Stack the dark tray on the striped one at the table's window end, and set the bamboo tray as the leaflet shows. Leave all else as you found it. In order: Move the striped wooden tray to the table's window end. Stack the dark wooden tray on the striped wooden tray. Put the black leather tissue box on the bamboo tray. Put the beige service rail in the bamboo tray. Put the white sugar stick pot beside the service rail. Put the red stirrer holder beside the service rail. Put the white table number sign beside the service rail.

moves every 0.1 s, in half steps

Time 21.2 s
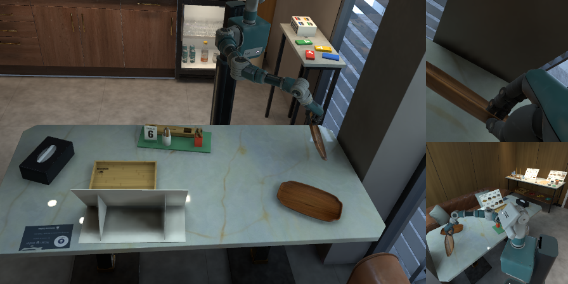C539 R646774629500600500600500493000t516541623i524553626m506554626r490543556l478541551e553729673

hold
hold
hold
hold
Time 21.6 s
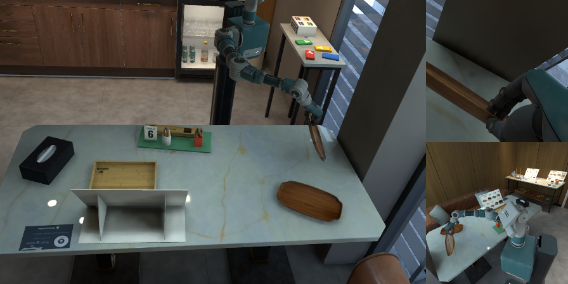C539 R645774628500600500600500493000t516541623i524553626m506554626r490543556l478541551e553729673

hold
hold
R507506522499496498500
R516514542497490499500
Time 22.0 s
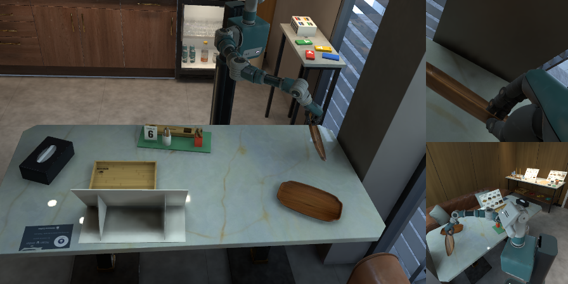C539 R645774629501600500600499494000t516541623i524554626m506554626r490543556l478541551e553729673

R525524563496484501500
R528528572494480499500
R526526565494482499500
R516516547497488499500
